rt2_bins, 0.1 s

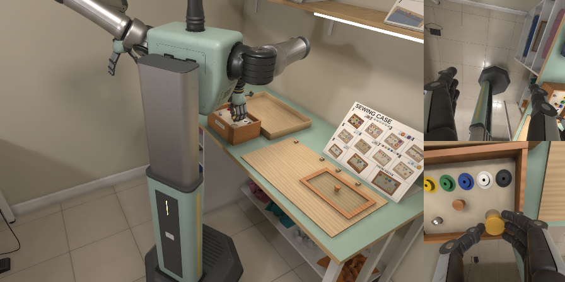R 428 -1 140, 0 0 -100, -46 -89 0, 33, tips 0 -25 145, 23 21 146, 0 25 147, -23 21 147. L 198 528 369, 1 0 -100, 90 -43 1, 126, tips 0 76 145, 23 -74 147, 0 -74 147, -23 -74 147. Base. Camera -831 -583 917, 72 41 -56, 51 -86 2

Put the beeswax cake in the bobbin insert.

0 128 129 127 128 128 128 219 128 128 128 128 128 128 128 128 128 128 128 128 128 128 128 128 128 128 0 128 128 128 128 128 128 128 128 128 128 128 128 128 128 128
